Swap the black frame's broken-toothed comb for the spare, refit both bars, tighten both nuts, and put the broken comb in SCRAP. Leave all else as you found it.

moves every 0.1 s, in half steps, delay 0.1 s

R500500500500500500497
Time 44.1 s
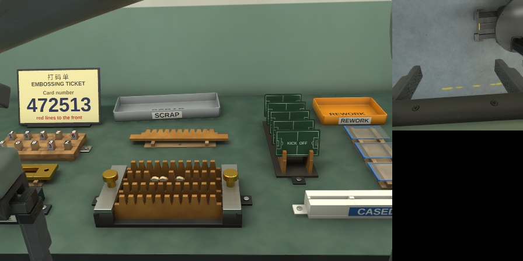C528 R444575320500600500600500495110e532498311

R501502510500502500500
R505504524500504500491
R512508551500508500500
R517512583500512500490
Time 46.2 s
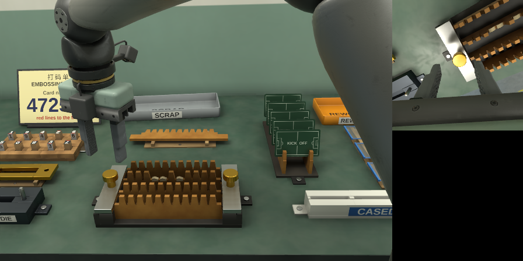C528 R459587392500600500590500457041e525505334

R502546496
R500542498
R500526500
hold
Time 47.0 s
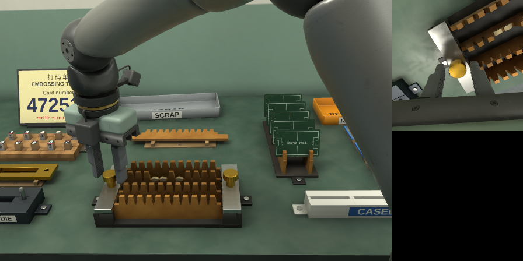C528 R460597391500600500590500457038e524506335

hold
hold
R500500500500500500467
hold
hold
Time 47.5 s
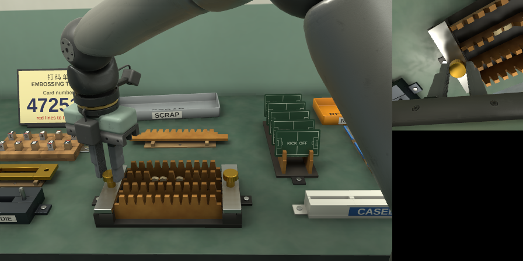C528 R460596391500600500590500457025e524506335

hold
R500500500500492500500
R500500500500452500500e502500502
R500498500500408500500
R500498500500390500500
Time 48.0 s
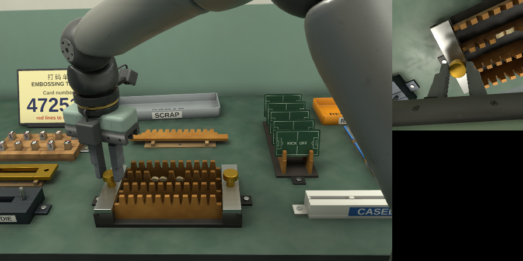C528 R460596391500600500596500471025e524506335

R500498500500386500500
R500498500500386500500
R500498500500386500500
R500498500500384500500
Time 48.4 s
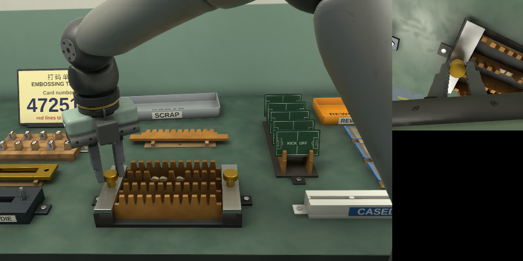C528 R460596391500600500585500553025e527506339

R500498500500384500500
R500498500500386500500
R500496500500386500500
R500496500500386500500
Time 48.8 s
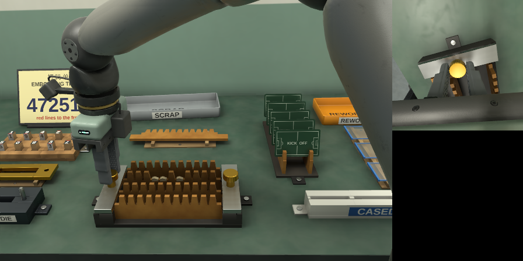C528 R460596391500600500513500599025e530506343

R500496500500386500500
R500496500500384500500e510502513
R500496500500384500500
R500496500500386500500
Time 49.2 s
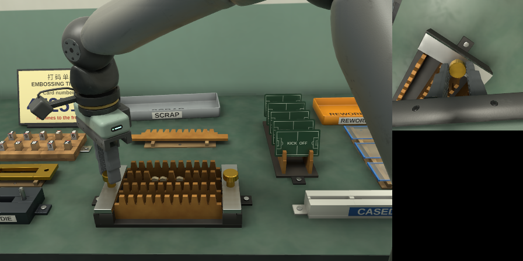C528 R460596391500600500433500574025e533507347

R500496500500386500500
R500496500500384500500
R500494500500384500500
R500494500500386500500
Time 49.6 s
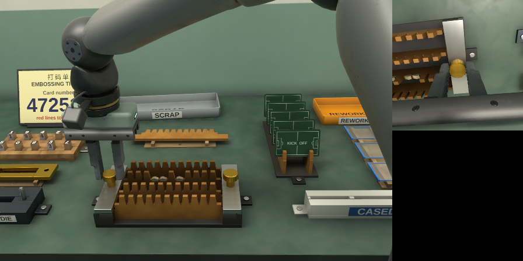C528 R460596391500600500400500496025e536508352

R500494500500394500500
R500494500500434500500
R500494500500476500500
hold
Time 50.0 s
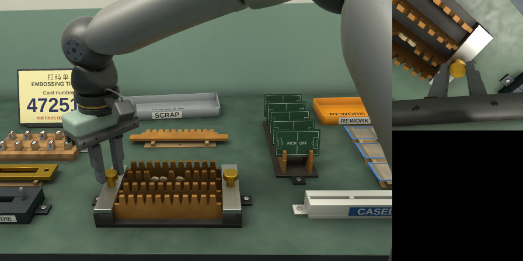C528 R460596391500600500427500431025e539510356

hold
R500494500500502500510
R500494500500502500508
R502498500500500500500
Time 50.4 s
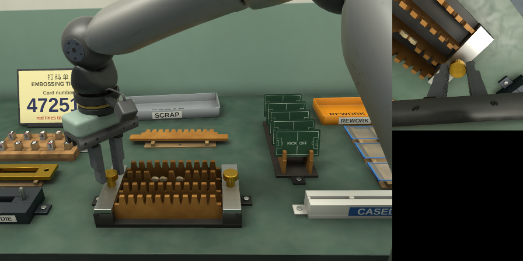C528 R460596391500600500429500430035e539510356

hold
R500502498500508500500
R500502498500550500500
R500502500500594500500
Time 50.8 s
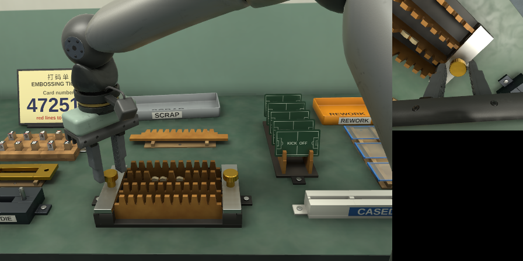C528 R460595391500600500427500432033e539510356

R500500500500614500500
R500500500500618500500
R500500500500618500500
R500500500500618500500
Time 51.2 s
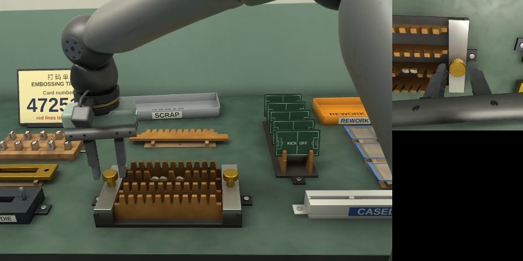C528 R460596391500600500400500504033e536508351

R500500500500618500500
R500500500500618500500
R500500500498618500500
R500500500500618500500
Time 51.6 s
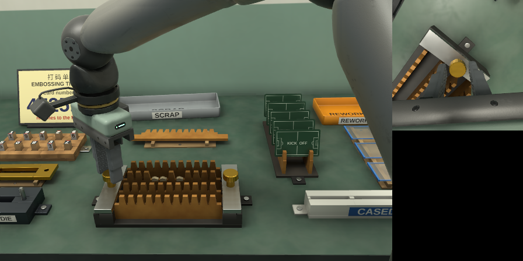C528 R460596391500600500441500581033e533507347

R502500500500618498500
R500500500500618500500
R500500500500618500500
R500502500500618500500e481498478
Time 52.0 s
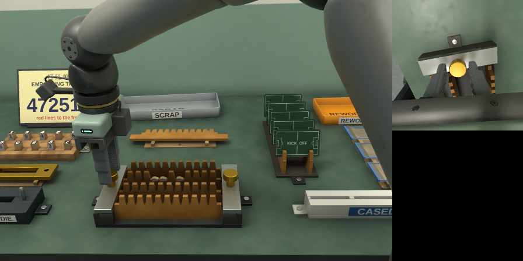C528 R460596391500600500527500596033e530506343

R500502500500618500500
R500500500500616500500
R500500500500618500500
R500500500500618500500
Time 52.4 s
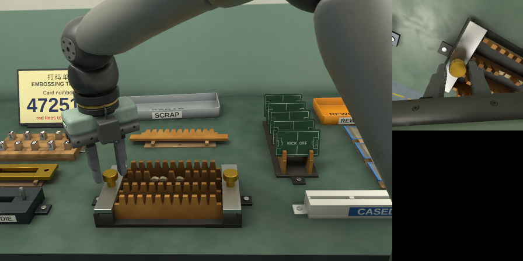C528 R460596391500600500592500540033e526506338

R500500500500618500500
R500500500500618500500
R500500500500618500500
R500500500500618500500
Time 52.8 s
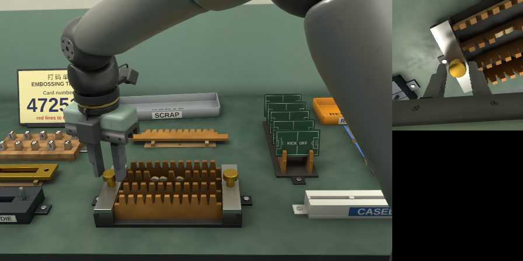C528 R460596391500600500588500453033e523506335

R500500500500618500500
R500502500500610500500
R500502500500568500500
hold
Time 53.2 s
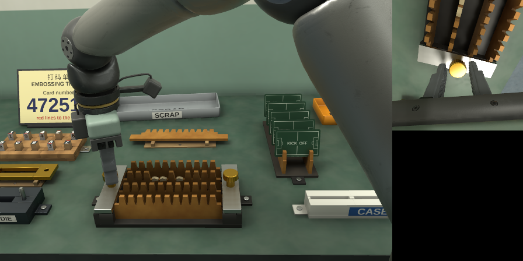C528 R460596391500600500520500402033e520507331

hold
R500500500500500500500
hold
R500500500500500500467
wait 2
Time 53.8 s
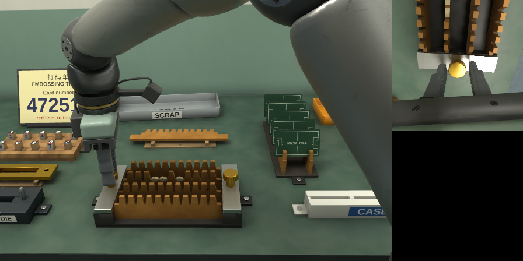C528 R460596391500600500510500401033e520507331

hold
R500500500500492500500
R500500500500450500500
R500500500500406500500e509498509
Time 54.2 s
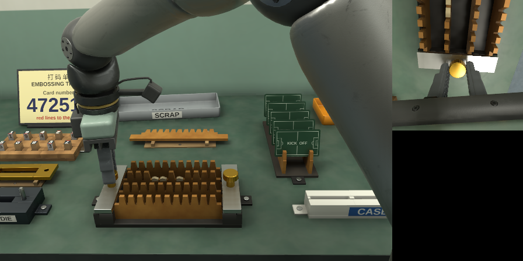C528 R460596391500600500512500401025e520507331

R500498500500386500500
R500498500500382500500
R500498500500382500500
R500498500500382500500
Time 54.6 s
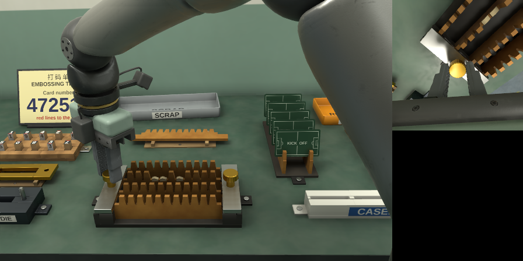C528 R460596391500600500579500439025e523506334

R500498500500382500500
R500498500500382500500
R500498500500382500500
R500498500500382500500
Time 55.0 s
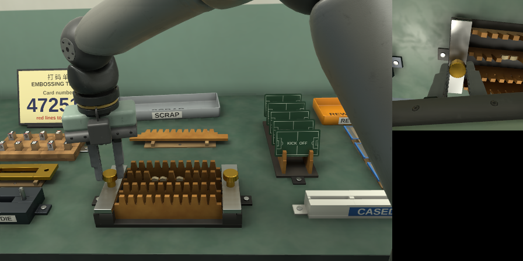C528 R460596391500600500597500524025e526506338

R500498500500382500500
R500496500500382500500
R500496500500382500500
R500496500500382500500
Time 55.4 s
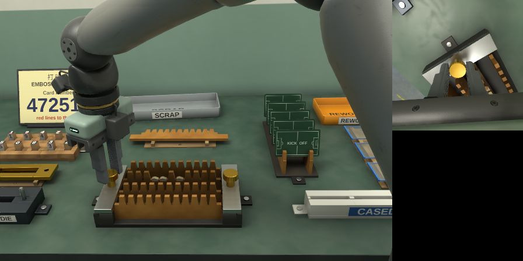C528 R460596391500600500542500591025e529506342

R500496500500382500500e511502513
R500496500500382500500
R500496500500382500500
R500496500500382500500
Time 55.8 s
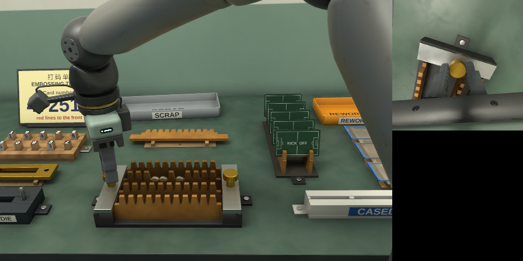C528 R460596391500600500455500589025e532507345

R500496500500382500500
R500496500500382500500
R500496500500382500500
R500496500500382500500
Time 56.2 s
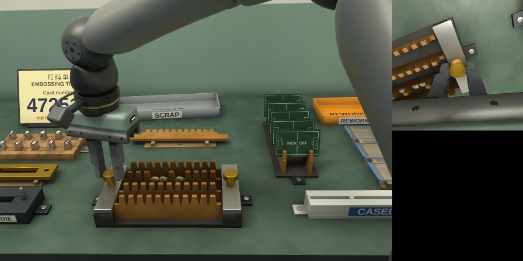C528 R460596391500600500402500521025e535508350

R500494500500382500500
R500494500500390500500
R500494500500432500500
R500494500500476500500
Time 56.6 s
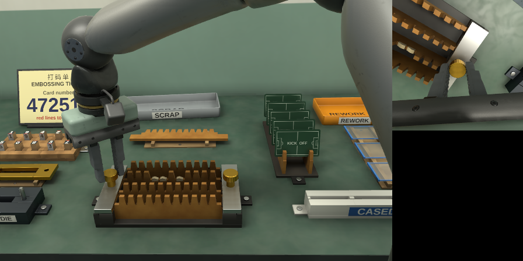C528 R460596391500600500421500438025e539510356

hold
hold
R500494500500500500510
R500494500500500500508
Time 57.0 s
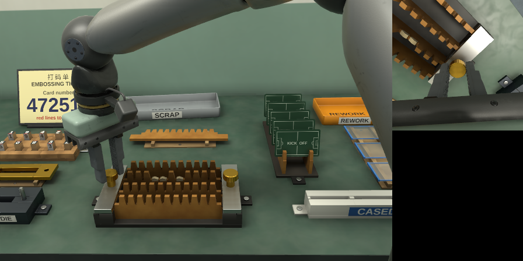C528 R460596391500600500429500430025e539510357

R502498500500508498500
R500504500500550498500
R500502498500594500500
R500500500500614500500
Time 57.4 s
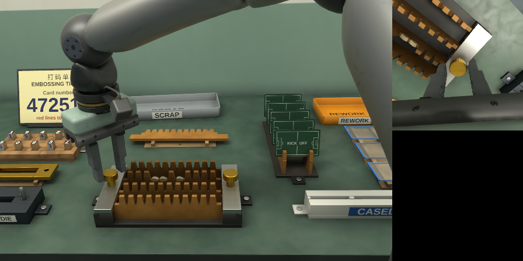C528 R460595391500600500418500442033e538510356

R502500500500618500500
R500502500500618500500e483490470
R500502500500618500500
R500500500500618500500
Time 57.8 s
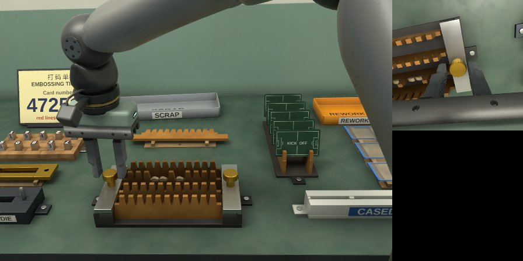C528 R460595391500600500403500526033e535508350

R500500500500618500500
R500500500500618500500
R500500500500618500500
R500500500500618500500
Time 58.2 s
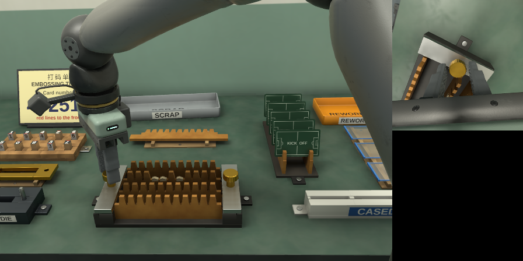C528 R460596391500600500460500592033e532507345

R500500500500618500500
R500500500500618500500
R500500498500618500500
R500502500500618500500
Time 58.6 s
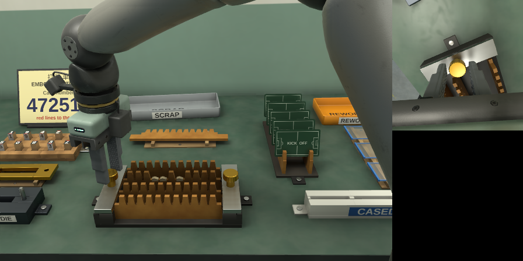C528 R460596391500600500547500588033e529506341

R500502500500618500500
R500500500498618500500
R500500500500618500500
R500500500500618500500
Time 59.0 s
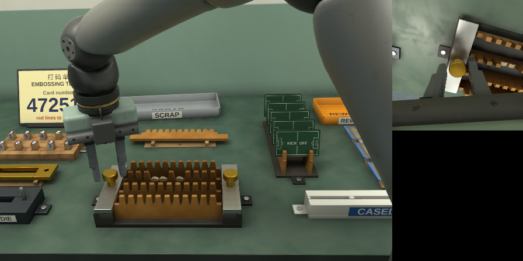C528 R460596391500600500598500518033e526506338

R500500500500618500500
R500500502500616500500e481502478
R500500500500616500500
R500500498500618500500
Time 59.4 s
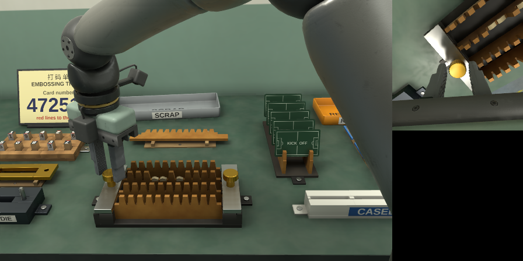C528 R460596391500600500576500434033e523506334

R500502500500610500500
R500502500500568500500
R500500500500524500500
hold
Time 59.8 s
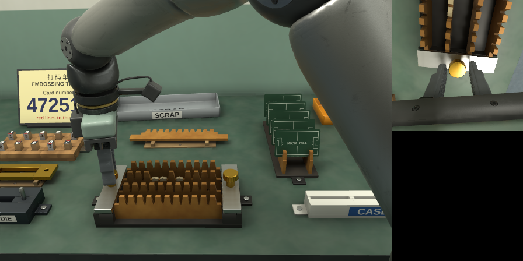C528 R460596391500600500512500401033e520507330

R500500500
R500500500500500500467
R500500500
hold
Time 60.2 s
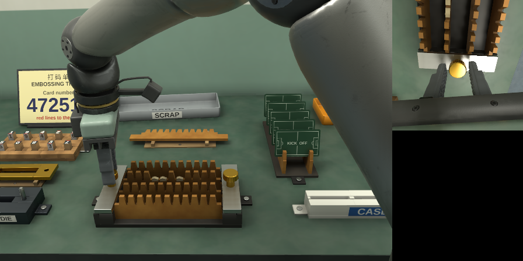C528 R460596391500600500510500400025e520507330

hold
R500500500500490500500
R500500500500450500500
R500500500500406500500
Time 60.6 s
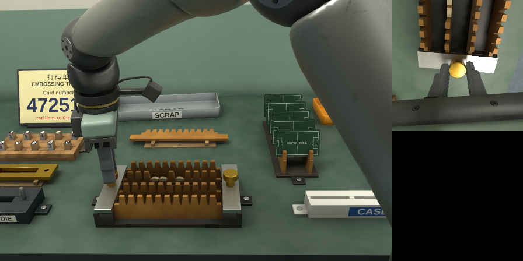C528 R460596391500600500518500402024e520507330

R500500500500386500500
R500500500500382500500
R500498500500382500500
R500498500500382500500
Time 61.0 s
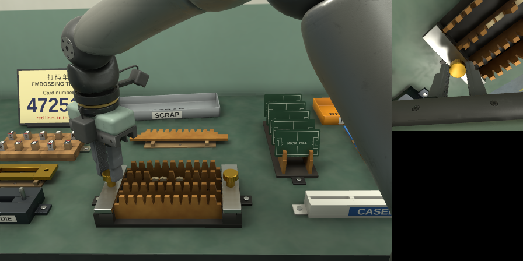C528 R460596391500600500586500448024e523506334

R500498500500382500500
R500498500500382500500
R500498500500382500500
R500498500500382500500
